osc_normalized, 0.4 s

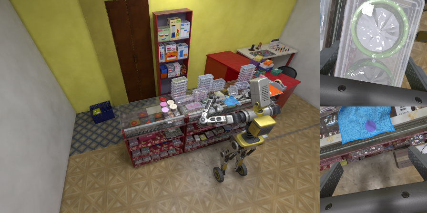R 431 -189 1083, 50 0 -87, 0 -100 0, 110. L 370 244 1068, 2 -34 -94, -100 -7 0, 100. Base. Camera -793 1114 2359, 72 -13 -68, -22 -97 -5

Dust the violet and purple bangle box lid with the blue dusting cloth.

[-0.003, -0.005, -0.001, 0.000, 0.000, 0.000, -1.00, 0.000, 0.000, 0.000, 0.000, 0.000, 0.000, -0.70, 0.206, 0.009, 0.135]
